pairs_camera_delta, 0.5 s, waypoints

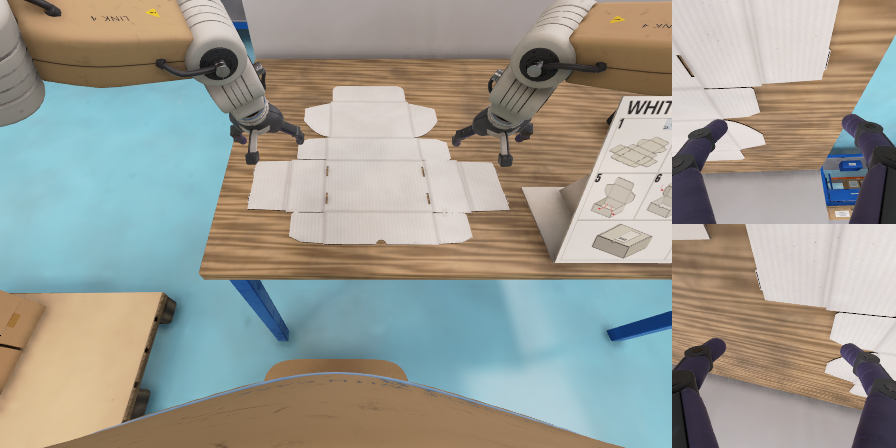R 328 -182 644, 28 4 96, -96 0 28, 107, tips 0 -62 146, 0 61 147. L -140 -181 640, 0 6 100, -100 -1 0, 107, tips 0 62 146, 0 -61 147. Base. Head 0 57. Camera 538, 0 -54 -84

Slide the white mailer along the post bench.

R: position x=-1 y=-6 z=+66 rotation rx=+0.9 ry=+0.0 rz=+0.0 grip=-33 thumb thumb_x=+0 thumb_y=+13 thumb_z=+0 index index_x=+0 index_y=-22 index_z=-6 | L: position x=+1 y=-7 z=+65 rotation rx=+1.0 ry=+0.1 rz=+0.0 grip=-32 thumb thumb_x=+0 thumb_y=-13 thumb_z=+0 index index_x=+0 index_y=+21 index_z=+0 | base forward=+0 left=+1 turn_left=+0.0 | head pan=+0.4 tilt=-0.2
